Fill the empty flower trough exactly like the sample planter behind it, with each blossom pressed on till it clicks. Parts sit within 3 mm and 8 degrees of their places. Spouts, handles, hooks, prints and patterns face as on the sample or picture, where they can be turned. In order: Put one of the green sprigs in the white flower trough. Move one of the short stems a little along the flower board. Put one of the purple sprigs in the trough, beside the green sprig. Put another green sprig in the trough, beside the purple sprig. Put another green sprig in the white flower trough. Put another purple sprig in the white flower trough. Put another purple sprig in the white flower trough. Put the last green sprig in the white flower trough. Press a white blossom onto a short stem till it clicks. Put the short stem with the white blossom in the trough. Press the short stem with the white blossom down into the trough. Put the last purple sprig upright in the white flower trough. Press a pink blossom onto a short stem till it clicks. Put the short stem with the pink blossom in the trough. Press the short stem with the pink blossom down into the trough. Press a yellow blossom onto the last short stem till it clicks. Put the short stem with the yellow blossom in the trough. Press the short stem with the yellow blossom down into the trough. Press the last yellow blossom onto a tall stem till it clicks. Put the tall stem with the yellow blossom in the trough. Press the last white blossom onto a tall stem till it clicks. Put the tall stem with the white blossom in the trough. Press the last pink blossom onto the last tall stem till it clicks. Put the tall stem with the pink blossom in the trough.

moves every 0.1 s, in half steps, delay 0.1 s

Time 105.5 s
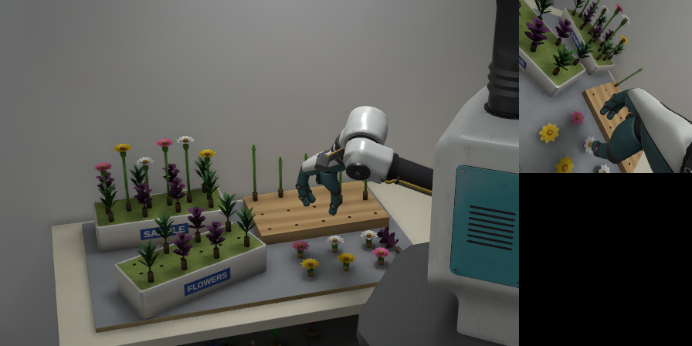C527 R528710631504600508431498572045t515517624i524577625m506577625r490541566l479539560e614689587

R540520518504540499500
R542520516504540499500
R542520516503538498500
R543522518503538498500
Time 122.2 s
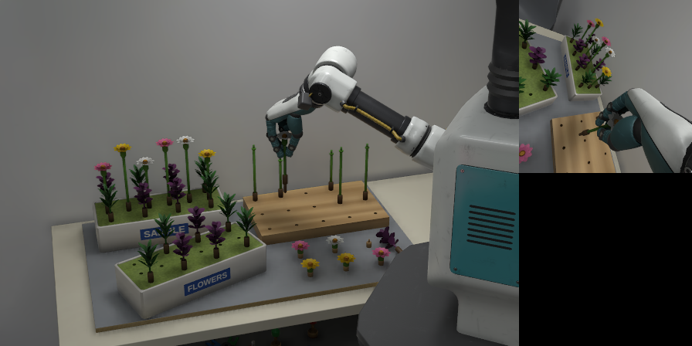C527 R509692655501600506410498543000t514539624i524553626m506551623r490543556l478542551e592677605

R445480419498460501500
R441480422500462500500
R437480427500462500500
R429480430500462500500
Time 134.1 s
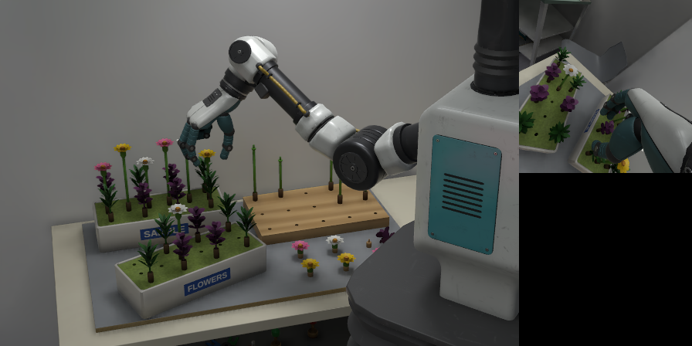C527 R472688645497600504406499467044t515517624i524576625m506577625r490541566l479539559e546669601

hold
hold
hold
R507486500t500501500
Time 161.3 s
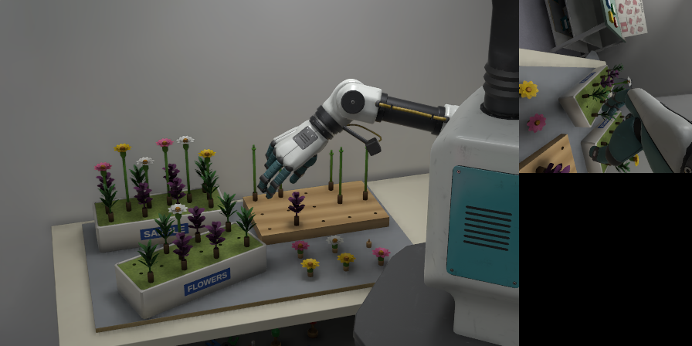C527 R508701638464588530429495430062t515508624i524586625m507586625r490540566l479539560e614665610

R512504541477518479500
R512506541477520479500
R514508542477520479500
R516510545477518479500
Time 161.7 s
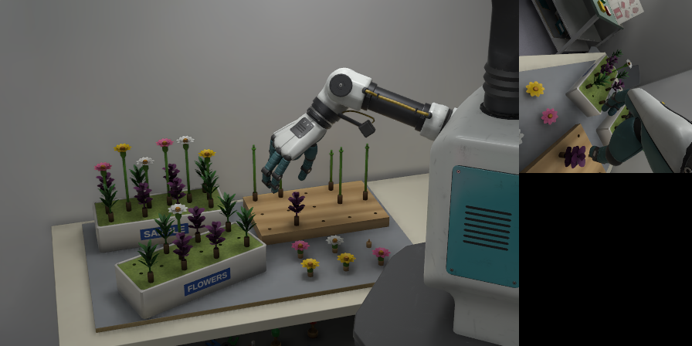C527 R511703646480596518420495441062t515508624i524586625m507586625r490540566l479539560e605668610

R516512545479518478500
R514516537481516481500
R511520529484514485500
R506522515489510488500
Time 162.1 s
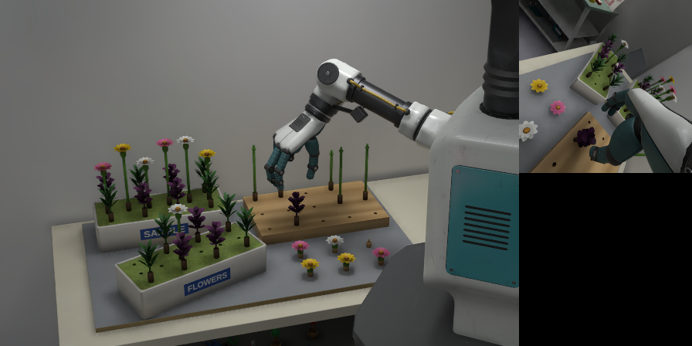C527 R515707654495600505413498451062t515508624i524586625m507586625r490540566l479539560e593669611

R504520505492506493500
R502510499498504497500
R500500497
hold
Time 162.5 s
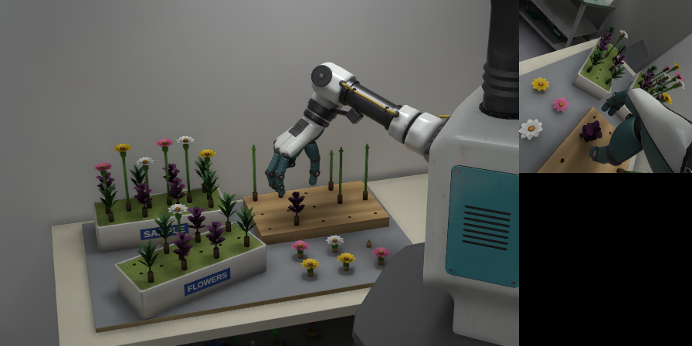C527 R515711656500600500411500455062t515508624i524586625m507586625r490540566l479539560e588670610

hold
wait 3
R504494495
hold
hold
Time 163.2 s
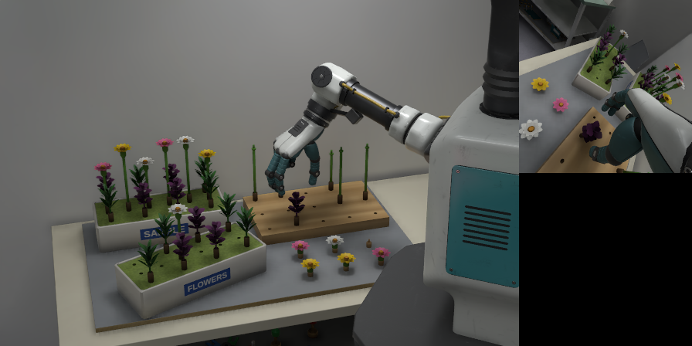C527 R515711656500600500411500455062t515508624i524586625m507586625r490540566l479539560e588670610

hold
R500518497t500506500i500495500m500495500
R499538498
R500542497t500506500i500495500m500495500
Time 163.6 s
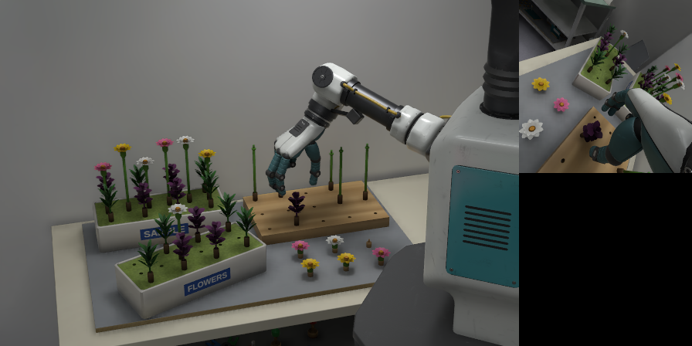C527 R516712656500600500410500455061t515509624i524585625m507585625r490540566l479539560e588671610

R500528497t500504500i500495500m500495500
R500514497t500504500i500495500m500495500
Ri500495500m500495500
Rt500504500i500495500m500495500
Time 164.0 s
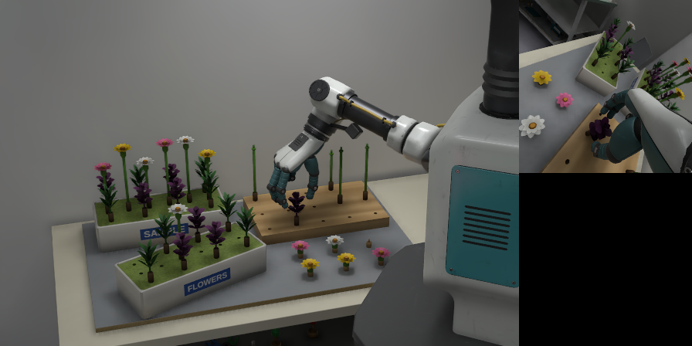C527 R515719656500600500411500455047t515516624i524578625m507578625r490540566l479539560e586673608

Rt500504500i500495500m500495500
Rt500504500i500495500m500495500
Rt500504500i500495500m500495500
Rt500504500i500495500m500495500
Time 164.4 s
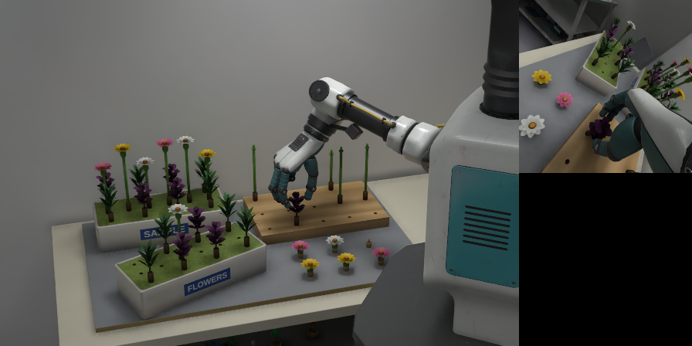C527 R515719656500600500411500455037t515520624i524572625m507572625r490540566l479539560e586673608

Rt500504500i500495500m500495500
Rt500501500i500499500m499500500
Rt500506499i499498499m500499499r500500499l500500499
Rt501512497i499496498m500497498r500500497l500500497
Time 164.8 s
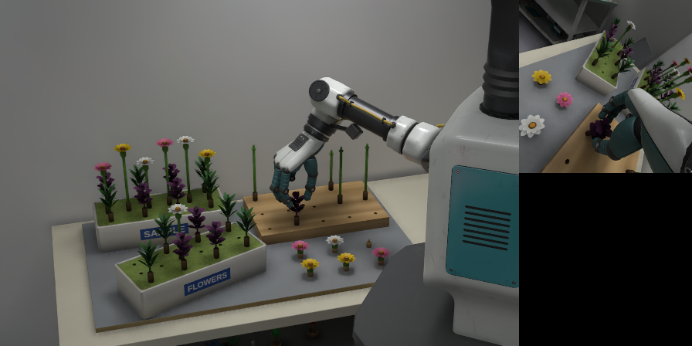C527 R515719656500600500411500455032t515521625i524568626m506568626r490540566l479539560e586673608

Rt501514497i499494499m500494498l501500497
Rt501512497r500500497
Ri499493499m500493499r500500497l501501497
R500486497t501512497i499493498m500493498
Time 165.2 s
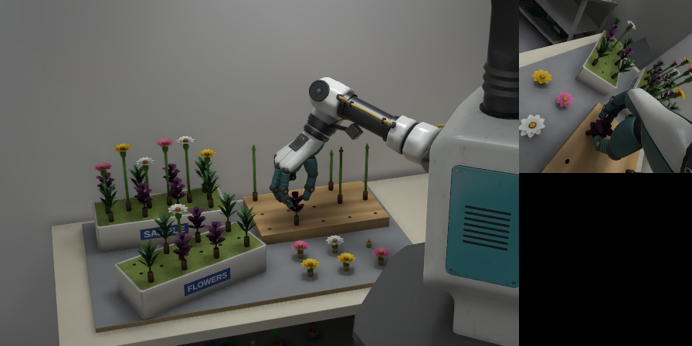C527 R515719656500600500411500455028t515525624i523568625m506568625r490540563l479539557e586673608

R500470497i499493498r500500497
R500448497r500500497l500500498
R498430497500502500500
R485424493500504500500t501511498r500501497l500500498
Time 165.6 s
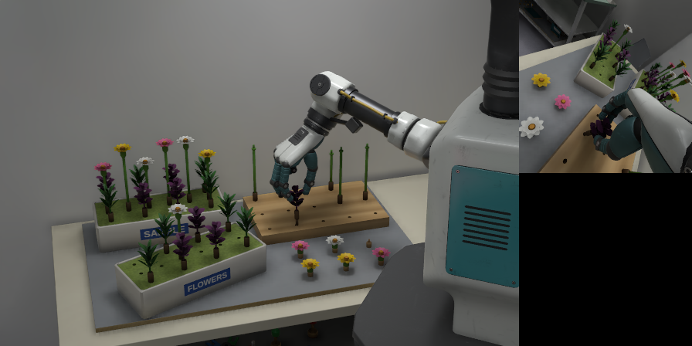C527 R515714656500600500411500455026t515525624i523567625m507566625r491540560l479540554e587671609

R462432488500504500500
R435446483499506498500
R412454478500508500500r499501499l500501499
R397460474500510500500
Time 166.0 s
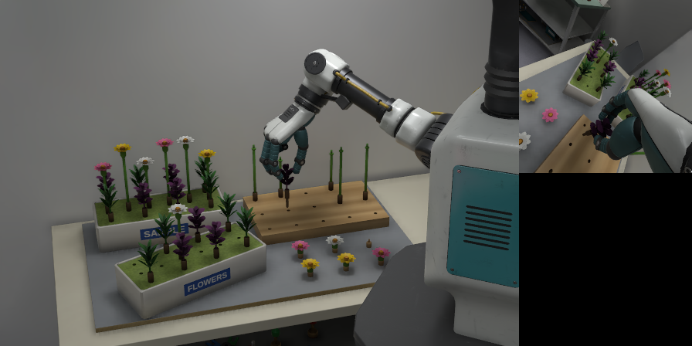C527 R508701654500600500409500458026t515525624i523566625m507566625r491541557l479540552e581669610

R394464474500510500500
R393466469500510500500r500501499l500501499
R397468464502512499500
R399468457503512500500
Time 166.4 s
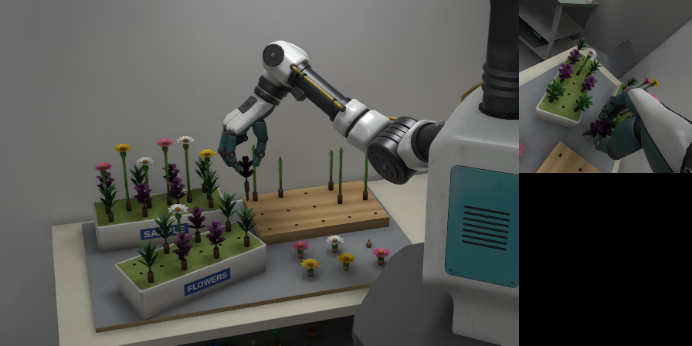C527 R487694650500600499406500465026t515526624i523566625m507566625r490542556l479541551e559667604

R402466448503512500500
R406466440501512502500
R410466432501512502500
R418468426500512500500
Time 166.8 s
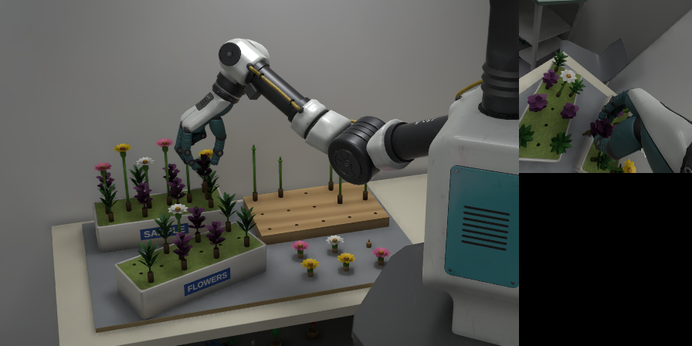C527 R466688640500600500404500473026t515526624i523566625m507566625r490542556l478542551e541663595

R425468418500512500500
R429470413501512502500
R431476409503512500500
R436486413503510500500
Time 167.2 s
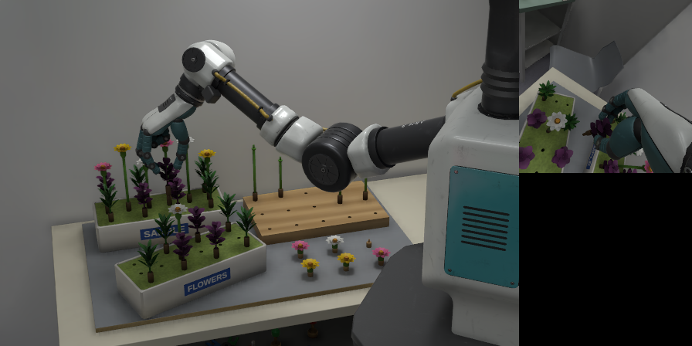C527 R450683624500600500402500481026t515526624i523566625m507566625r490542556l478542551e530661583

R444500420500508500500
R456524436500508500500
R470548455500506500500
R484566475500506500500
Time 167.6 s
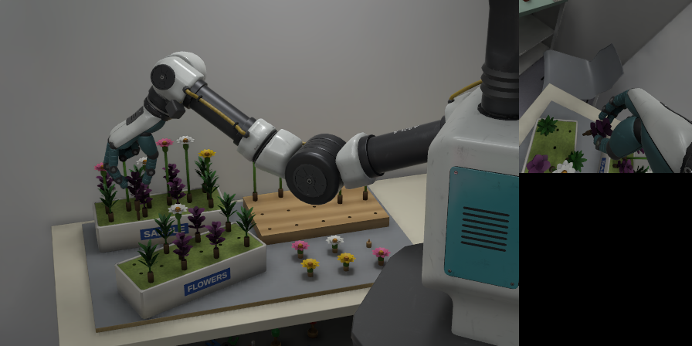C527 R438683608500600500401500488026t515526624i523566625m507566625r490542556l478542551e523660571

R493572488501506502500
R500566493501504502500
R502548496500502500500
R502528496500502500500
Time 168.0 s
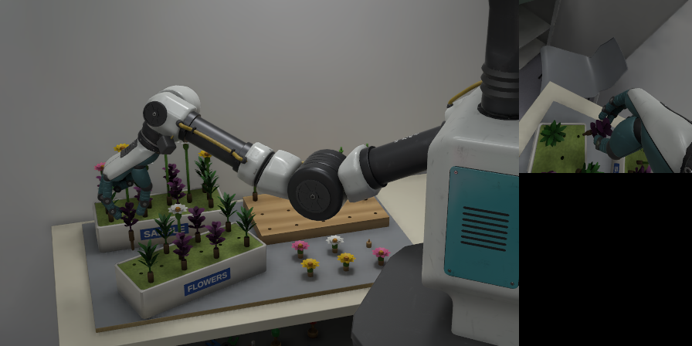C527 R435698605500600500400500492026t515526624i523566625m507566625r490542556l478542551e524665567

hold
hold
hold
R500504500
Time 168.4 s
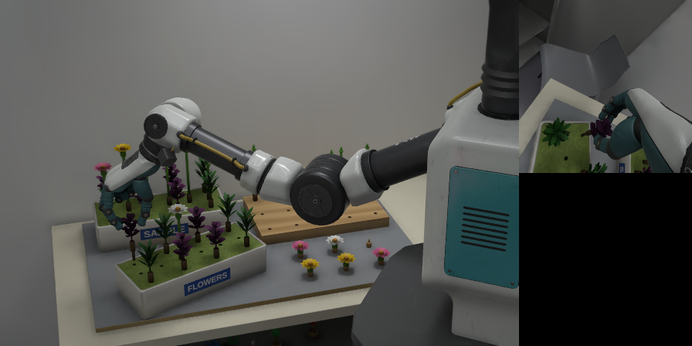C527 R435702605500600500400500493026t515526624i523566625m507566625r490542556l478542551e525666567

R498512501
R500516500t500511498i500494499r500501500
R500514497
hold
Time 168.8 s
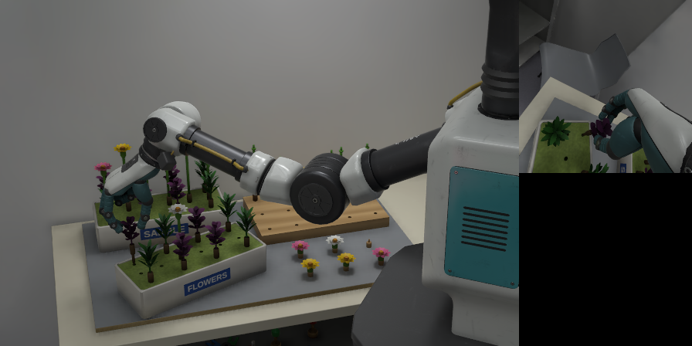C527 R435704606500600500400500492026t515526624i523566625m507566625r490542556l478542551e525666567

hold
hold
R500512497t502516496i499492498m499492498
R500526497t502518495m499492497
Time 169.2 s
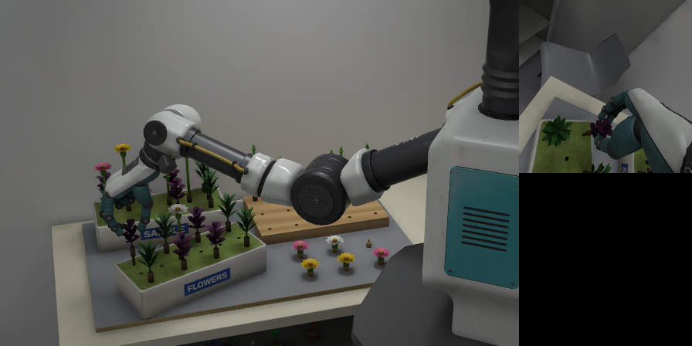C527 R435705606500600500400500493025t514526624i524565625m507566625r490543556l478542551e525667567

R502532496t503519495i499490498m499490497
R502530496t503519495
R502522496
hold
